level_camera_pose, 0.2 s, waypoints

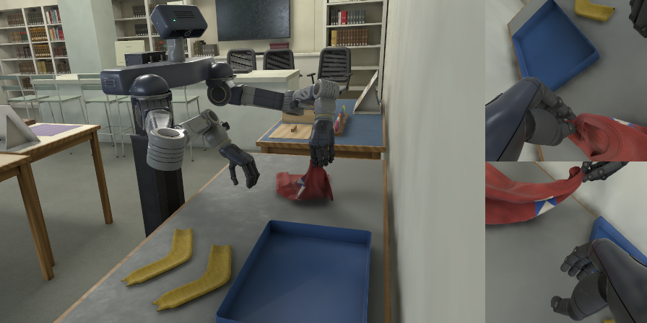R -21 479 1187, 0 100 0, 95 0 -32, 40, tips 15 20 125, 21 74 126, 4 74 125, -12 75 122, -28 76 109. L 223 419 1176, 6 98 17, 32 -18 93, 0, tips 14 -39 125, 21 -52 126, 2 -49 125, -13 -47 122, -28 -49 109. Base. Camera 599, -2 32 95, 100 5 0
R495620547500600500595500468040t500500500i500500500m500500500r500500500l500500500 L556605544506598517532482593000t500500500i500500500m500500500r500500500l500500500 B500500500

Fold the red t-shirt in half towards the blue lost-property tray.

Ri501499500 L554608541507598520532479592000t506464482i498523489m503509495r500499500
